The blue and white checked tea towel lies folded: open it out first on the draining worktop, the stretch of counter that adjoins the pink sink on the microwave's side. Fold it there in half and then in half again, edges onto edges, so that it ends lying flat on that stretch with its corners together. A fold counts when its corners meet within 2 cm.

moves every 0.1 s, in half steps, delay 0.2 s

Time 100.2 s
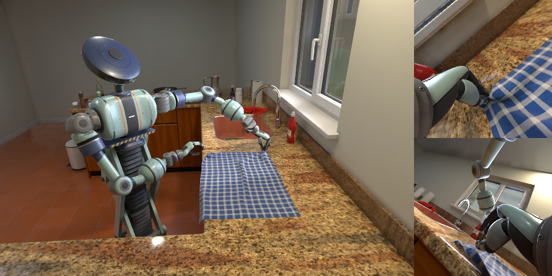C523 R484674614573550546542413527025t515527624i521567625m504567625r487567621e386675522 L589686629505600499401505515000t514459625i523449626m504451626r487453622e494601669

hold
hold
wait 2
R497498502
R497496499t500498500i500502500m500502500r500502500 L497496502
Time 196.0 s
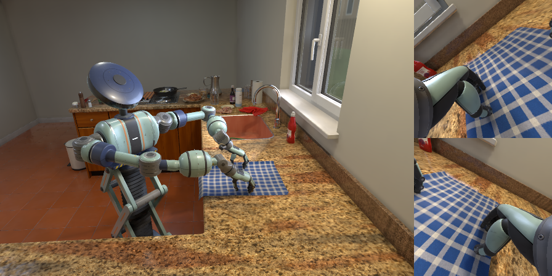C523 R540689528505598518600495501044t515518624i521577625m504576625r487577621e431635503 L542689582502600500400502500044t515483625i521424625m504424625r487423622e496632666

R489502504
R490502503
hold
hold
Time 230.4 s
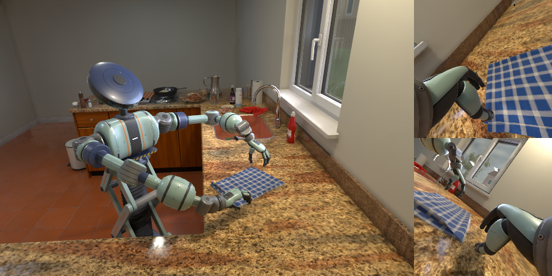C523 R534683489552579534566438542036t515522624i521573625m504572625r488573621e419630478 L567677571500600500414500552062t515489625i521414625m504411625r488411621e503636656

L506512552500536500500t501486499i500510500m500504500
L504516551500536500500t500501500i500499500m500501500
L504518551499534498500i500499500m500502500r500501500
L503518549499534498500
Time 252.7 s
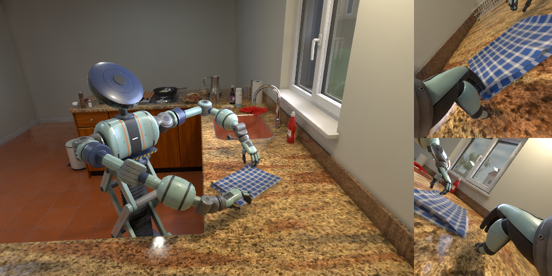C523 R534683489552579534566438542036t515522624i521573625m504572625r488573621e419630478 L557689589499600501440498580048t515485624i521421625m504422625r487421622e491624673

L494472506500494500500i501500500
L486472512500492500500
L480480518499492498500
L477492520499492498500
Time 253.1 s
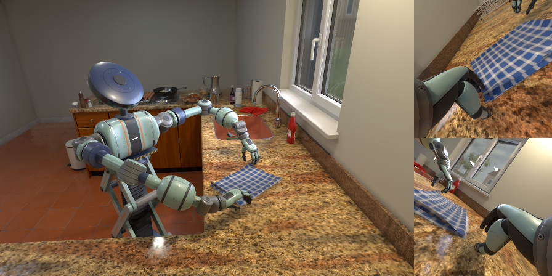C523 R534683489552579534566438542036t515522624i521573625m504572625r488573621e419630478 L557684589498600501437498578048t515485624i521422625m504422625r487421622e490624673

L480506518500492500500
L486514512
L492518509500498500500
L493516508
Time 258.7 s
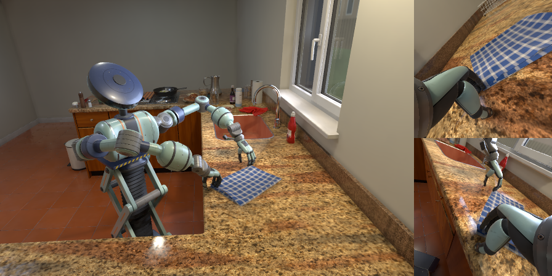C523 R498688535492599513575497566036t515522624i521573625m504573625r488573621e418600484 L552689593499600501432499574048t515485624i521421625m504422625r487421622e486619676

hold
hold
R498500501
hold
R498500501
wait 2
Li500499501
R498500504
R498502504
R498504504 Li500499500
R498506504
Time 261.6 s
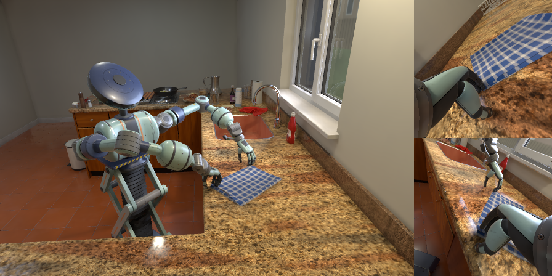C523 R498687535492599513574497567036t515521624i521573625m504573626r488573621e418601484 L552689593499600500432499574048t515485624i521422625m504422625r487421622e486619676

R556488457e525588500
R541506463e523586503 Li500500499
R520514475e515572503
R501522486e508560498
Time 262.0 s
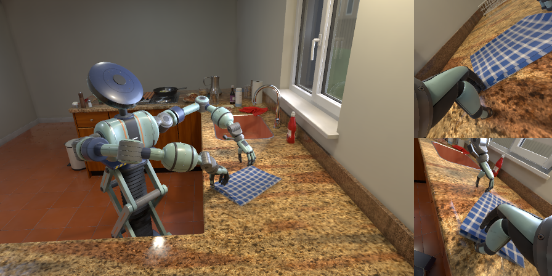C523 R508681528491599513575498567036t515521624i521573625m504572625r488573621e419609482 L552689593499600501432499574048t515485624i521422626m504422625r487421622e486618676

R490526490e503554494
R485528495e500556491 Li500500501
R485526495e501554493 Li500500501
R491518496e502546499
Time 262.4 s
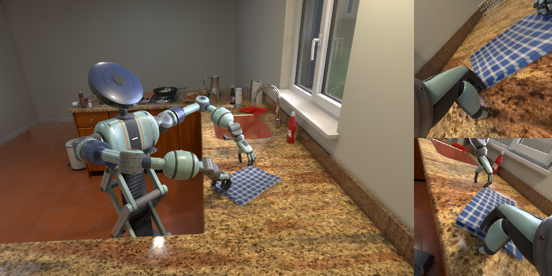C523 R510686523492599513575498566036t515521624i521573625m504572625r488573621e419618479 L552690593499600501432499574048t515485624i521421624m504422625r487421622e486618676

Re506536506
R497488502
R499472503
R512460498e515518519
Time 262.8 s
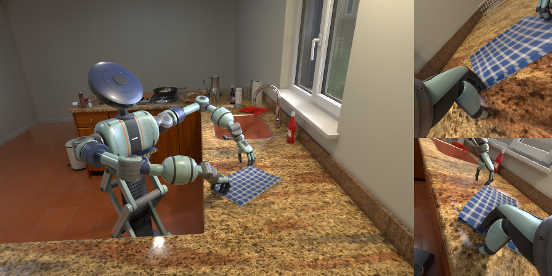C523 R509689522492599513575497566036t515521624i521573625m504572625r488573621e418624477 L552689593499600501432499574048t515485624i521422625m504422625r487421622e486618676

R524460489e524528530
R533474477e533528546
R540486473e548530567
R534496474e545534571
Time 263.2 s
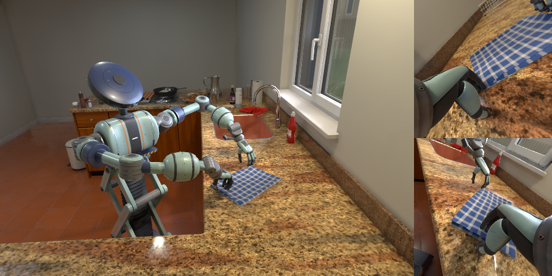C523 R512682521492599513575497566036t515521624i521573625m504572625r488573621e419624478 L552689593499600501432499574048t515485624i521422625m504422625r487421622e486618676

R518508478
R500518484
R488528491
R483526494
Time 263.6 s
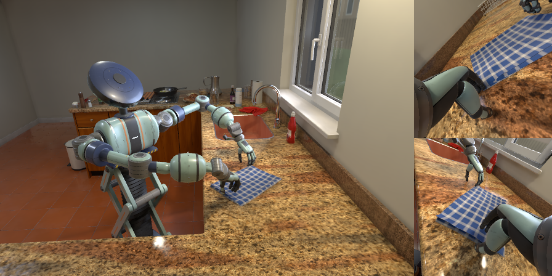C523 R520682514491599514575498566036t515521624i521573625m504572625r488573621e425628487 L552689593499600500432499574048t515485624i521422625m504422625r487421622e486617676

R483524494
R485518495
R488512500
R490496503
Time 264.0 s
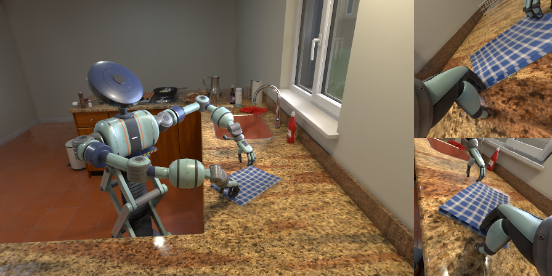C523 R518688511492599514575497566036t515521624i521573625m504572625r488573621e424631485 L552689593499600500432499574048t515485624i521422625m504422625r487421622e486618676

R493478504
R488462502
R474454503
R458460503
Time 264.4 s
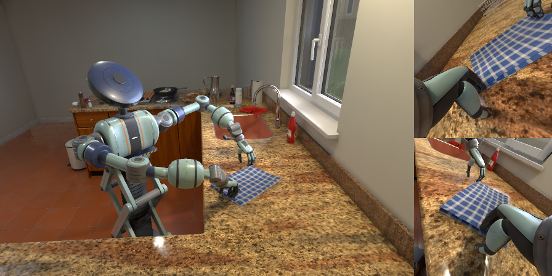C523 R518687511492599513575497566036t515521624i521573625m504572625r488573621e423631484 L552689593499600500432499574048t515485624i521422625m504422625r487421622e486618676

R443474505
R449486504 Li500499501
R474494503
hold
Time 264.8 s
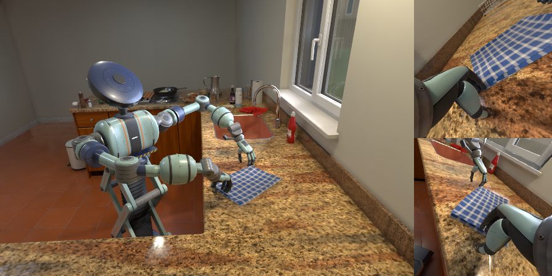C523 R510680512492599513575497566036t515521624i521573625m504572625r488573621e416624474 L552689593499600500432499574048t515485624i521422625m504422625r487421622e486618676

hold
hold
R497498502 L498498504t500503500i500496500m500497500r500497500
L498492504t500504500i500494499m500496500r500496500
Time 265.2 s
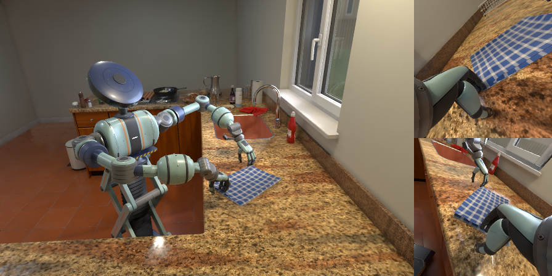C523 R507679512492599513575497566036t515521624i521573625m504572625r488573621e413623472 L552689593499600500432499574048t515485624i521422626m504422625r487421622e486618676

L499482503i500494499
L499474503i500497499
L505472504i500501500
L516474507
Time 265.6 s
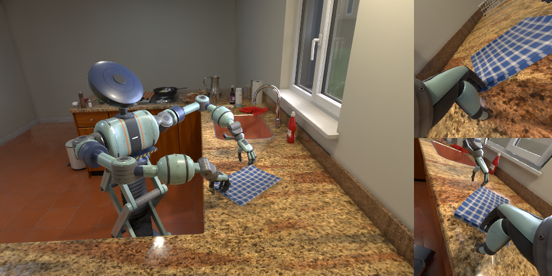C523 R507679512492599513575497566036t515521624i521573625m504572625r488573621e414623472 L552688593499600501432498574055t515488624i521417625m504418625r487417622e486617676

L528484505
L536492503
L532498500
L522498499
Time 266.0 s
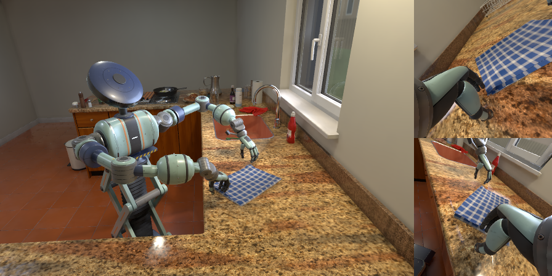C523 R507679512492599513575497566036t515521624i521573625m504572625r488573621e414623472 L557683594499600501432498574056t515489624i521418625m504418625r487417622e487618676

L511498499
L501498502
hold
hold
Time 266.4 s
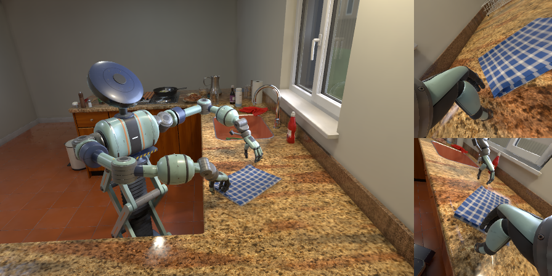C523 R507679512492599513575497566036t515521624i521573625m504572625r488573621e414623472 L561683593498600501432498574056t515489624i521418625m504418625r487417622e490622673

L499500503494510497500t500498500i500502500m500502500r500502500
L504500502486520496500t500495500i500505500m500505500r500505500
L505500504484526496500
L504500502481528495500t500495500i500505500m500505500r500505500
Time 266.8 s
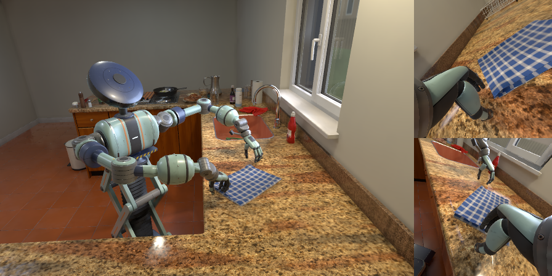C523 R507679512492599513575497566036t515521624i521573625m504572625r488573621e414623472 L562683593500600498436502577054t515488624i521419625m504419625r487418622e489621674

L504500502481528495500t500496500i500504500m500504500r500504500
L505500501481528495500t500496500i500502500m500501500
L505502501481528495500t501487498i500507499m500504499
L504502502481528495500t500499500i500501500m500501500
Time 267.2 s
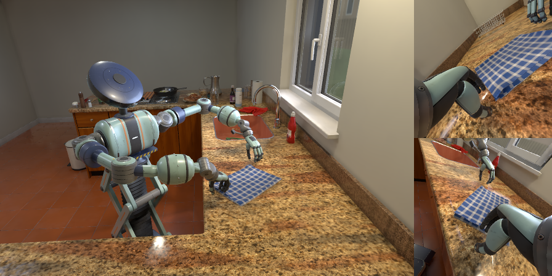C523 R507679512492599513575497566036t515521624i521573625m504572625r488573621e414623472 L563682592501599483454515587042t515482624i521425625m504425625r487424622e489621674

L504500502481528495500
L504502502481528495500
L504502502481530495500m500499500
L504502500481530495500i500499500
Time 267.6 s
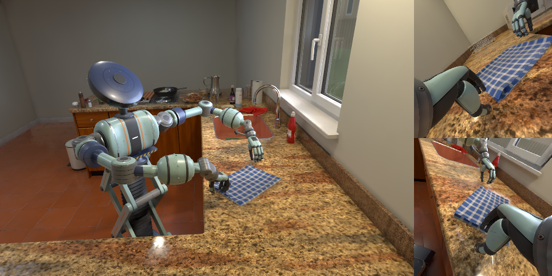C523 R507679512492599513575497566036t515521624i521573625m504572625r488573621e414623472 L565683591499595469474530592038t515479624i521427625m504426625r487425622e491625672

L504502500481528495500
L503504501481528495500
L503502501481528495500
L502502499481526495500
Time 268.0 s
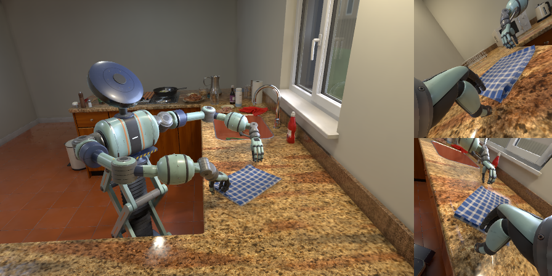C523 R507679512492599513575497566036t515521624i521573625m504572625r488573621e414623472 L567683590495589455496545589040t515481624i521426625m504425625r487425622e496633666

L502502499481526495500
L500502500484524496500
L495500499492514498500
hold
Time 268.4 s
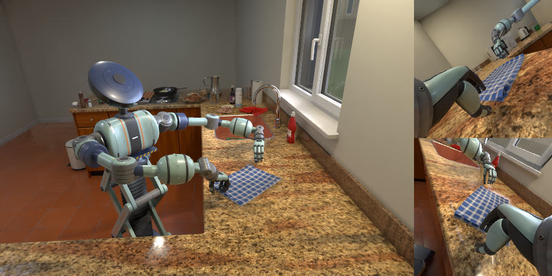C523 R507679512492599513575497566036t515521624i521573625m504572625r488573621e413623472 L569683590488582444516557581040t515481624i521426625m504425625r487425622e502643655

hold
hold
hold
hold
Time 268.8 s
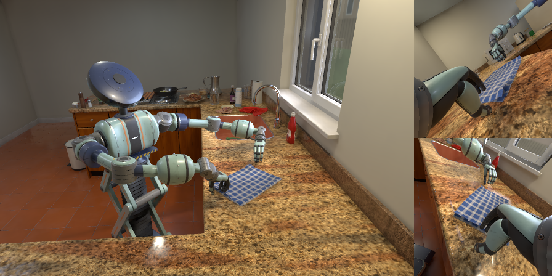C523 R507679512492599513575497566036t515521624i521573625m504572625r488573621e413623472 L568683589486581443519559579040t515481624i521426625m504425625r487425622e504645651

L496500500
L496498500
hold
hold
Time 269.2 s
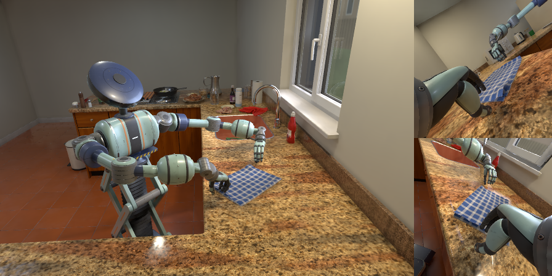C523 R507679512492599513575497566036t515521624i521573625m504572625r488573621e414623472 L569683589486581443519559579040t515481624i521426625m504425625r487425622e504645650

hold
R490502527 L492498498498502501500t500504500i500497500m500497500r500497500e514520460
R483506551 L489496493497506502500t500507500i500493500m500493500r500493500e515524450
R479506565 L487498489495508503500t500507500i500493500e517518444
R478506570 L487496489496508500500e518514446
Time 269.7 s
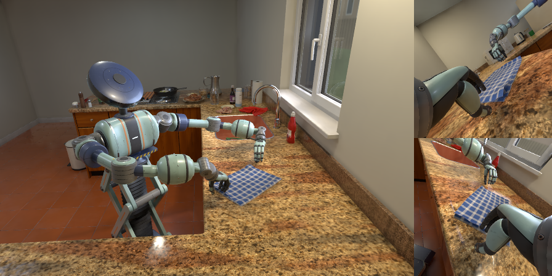C523 R507680514492599513575497566036t515521624i521573625m504572625r488573621e413623471 L569683589486581443520559578041t515481624i521425625m504425625r487424622e504646649

R477508573 L487496489496508500500
R479508567 L484496488494508501500
R479516544 L484496484494510501500t500504500i500496500m500496500r500496500
R481524523 L482498480495514503500t500507500i500493500m500493500r500493500
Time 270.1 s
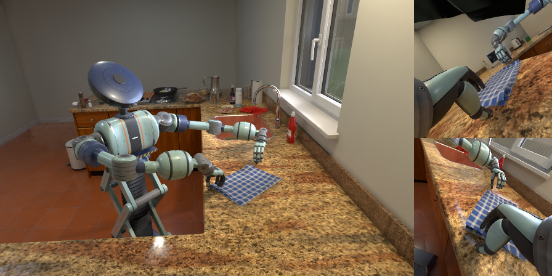C523 R502682528492599513575497566036t515521624i521573625m504572625r488573621e414620473 L568682586481579441524562575054t515488624i521418625m504419625r487418622e506649644

R483526507 L481500479493514504500t500507500i500493500m500493500r500493500
R486522499 L476496479493514504500t500505500
R490512499 L477494488497510502500
hold
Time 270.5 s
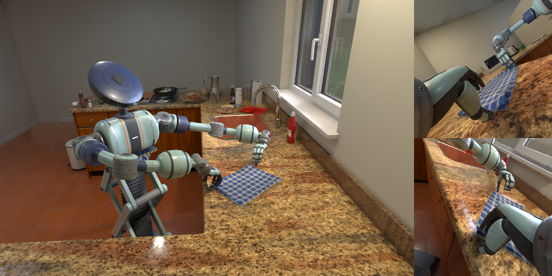C523 R499686535492599513575497566036t515521624i521573625m504572625r488573621e415620473 L566682582474575440529566569066t515493624i521412625m504413625r487412622e509649633

R496498505 L480494502500500500500
L459482464497524490500e513476414
L479486487498506497500e514466411
L497498518503482505500
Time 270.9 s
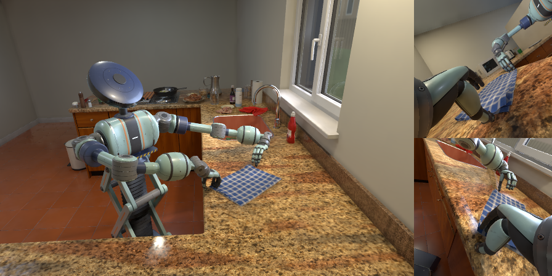C523 R498688534492599513575497566036t515521624i521573625m504572625r488573621e414621472 L565682580470574440532567567069t515495624i521411625m504411625r487410622e511648626

L484504525501490506500
hold
hold
hold
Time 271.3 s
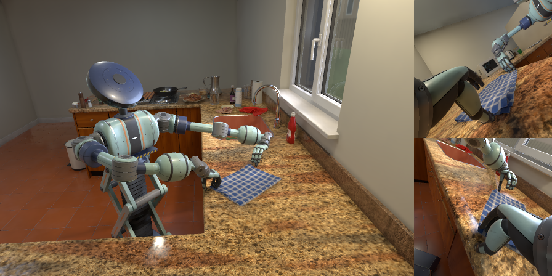C523 R498689534492599514575497566036t515521624i521573625m504572625r488573621e414621472 L565682580470574439532568566070t515496624i521411625m504411625r487410622e513642615

hold
R497498499 L488496495502496499500
R498498501 L486498496
R497498502 L483496498
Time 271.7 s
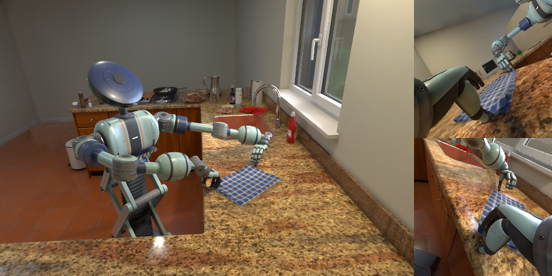C523 R498688534492599513575497566036t515521624i521573625m504572625r488573621e414621472 L565682580469573439532568566070t515496624i521411625m504411625r487410622e513642615

hold
hold
hold
R497504502
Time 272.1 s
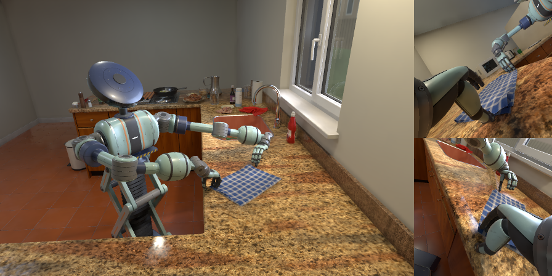C523 R498688534492599513575497566036t515521624i521573625m504572625r488573621e414621472 L565682579470574439532568566070t515496624i521411625m504411625r487410622e513641614

R496510500
hold
hold
Rm500501501
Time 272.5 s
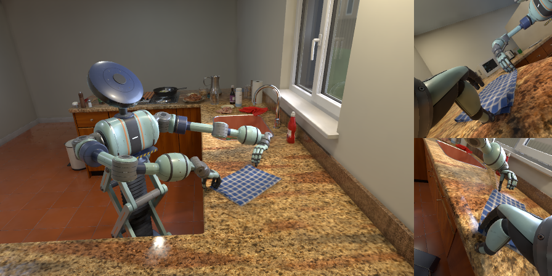C523 R498689534492599514575497566036t515521624i521573625m504572624r488573621e414622472 L565682579470574439532568566070t515496624i521411625m504411625r487410622e513642614

R497506502499500503500
Rm500501502
Rm499501502
L486500503
L519502558504470507500e477546605
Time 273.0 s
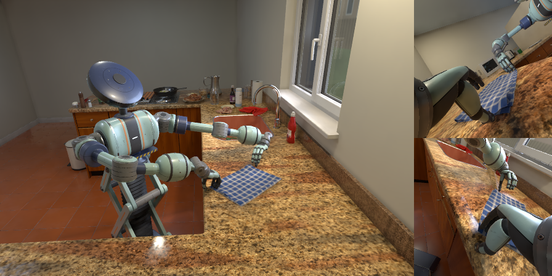C523 R498689534492599514575497566036t515521624i521573625m504572624r488573621e414622472 L565682579470574439532568566070t515496624i521411625m504411625r487410622e513642614

L491504508510490494500e473558626
L462496469511512487500t500504500e479532567
Rm500502502 L466498464512508489500t500503500e493512520
Rm500503502 L486502483519494489500t500503500
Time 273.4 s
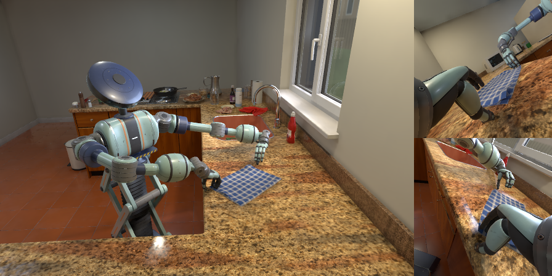C523 R498689534492599514575497566036t515521624i521573625m504571625r488573621e414622472 L568683584475576440525565572067t515493625i521411625m504411625r487410622e510649632

Rm500503502 L490504490527492487500
L491506496529492486500
L491506496529492486500
Rm500504502 L491508492531496485500t500500499
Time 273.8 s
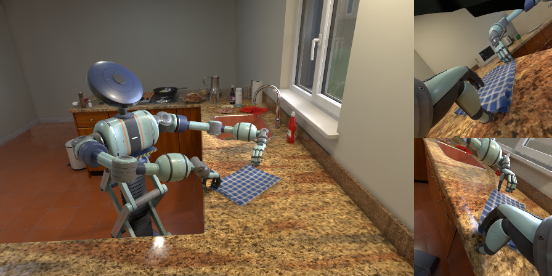C523 R498689534492599514575496566036t515521624i521573625m504572625r488573621e414622472 L564683579480585451531553579070t515496625i521411625m504411625r487410622e506649644

L492508491530498488500
L493508492525498491500t500499500
L494506497517500493500
hold
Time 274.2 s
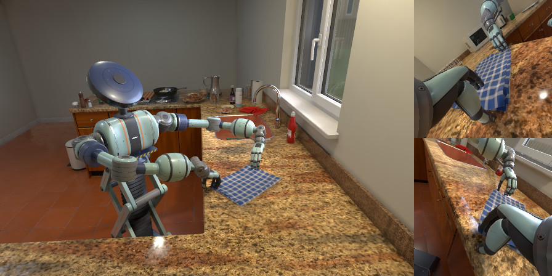C523 R498689534492599514575497566036t515521624i521573625m504571625r488573621e414622472 L563686578492596472532529590071t515497624i521411625m504411625r487410622e505645649

Rm499504501 L497500502502500499500
Rm499505501
hold
hold
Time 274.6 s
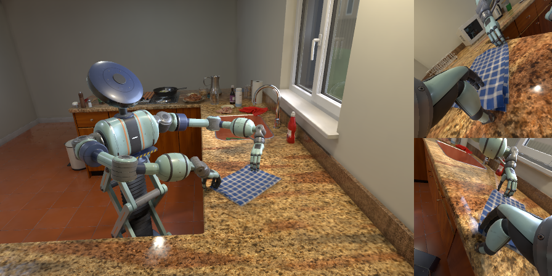C523 R498689534492599514575497566036t515521624i521573625m504571625r488573621e414622472 L563687577495598482533518593070t515496624i521411625m504411625r487410622e505644649

hold
Rm499505502 L499500505
L497500506
L497500506
Rm500505503
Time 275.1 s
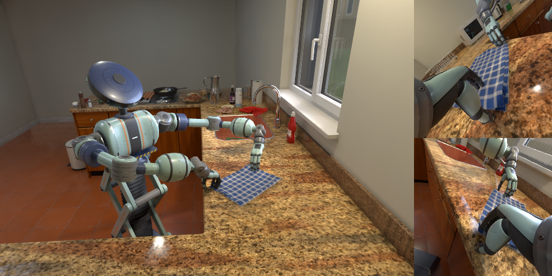C523 R498689534492599514575497566036t515521624i521573625m504572625r488573621e414622472 L563687578495598483533518593070t515496624i521411625m504411625r487410622e505644649

L497500502
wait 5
L498502504
hold
Rm499506502
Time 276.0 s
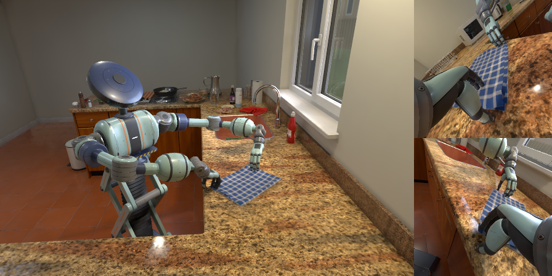C523 R498689534492599514575497566036t515521624i521573625m504572625r488573621e414622472 L563687578495598483533518593070t515496624i521411625m504411625r487410622e505643649

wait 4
Rm500506502 L498502501
hold
L497502502
R497508502
hold
hold
L492498498499502503500
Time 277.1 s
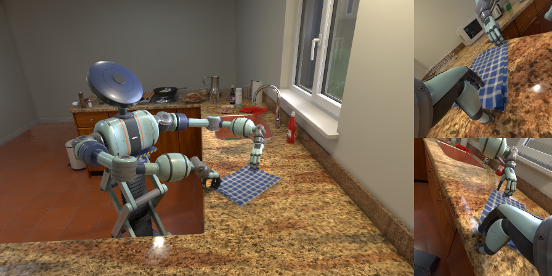C523 R498689534492599514575497566036t515521624i521573625m504572625r488573621e414622472 L563687578496598483533518593070t515496624i521411625m504411625r487410622e505644649

L487496494498504504500
L484496493
L483498491498500501500
Rm499506502 L484498493495500503500
L486498492492500502500
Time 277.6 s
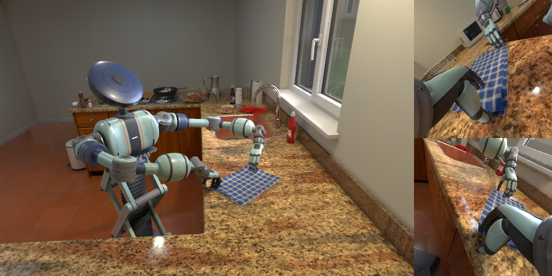C523 R498689534492599514575497566036t515521624i521573625m504572625r488573621e414622472 L561687576494598482535519592070t515496624i521411625m504411625r487410622e505644649

L491498496
hold
hold
hold
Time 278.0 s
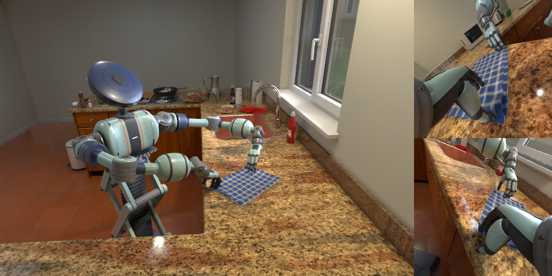C523 R498689534492599514575497566036t515521624i521573625m504572625r488573621e414622472 L558687574492597479534522591070t515496624i521411625m504411625r487410622e504644651

L511498515495494503500
L520498528490488503500
L514498536486482503500
L501494538483478503500
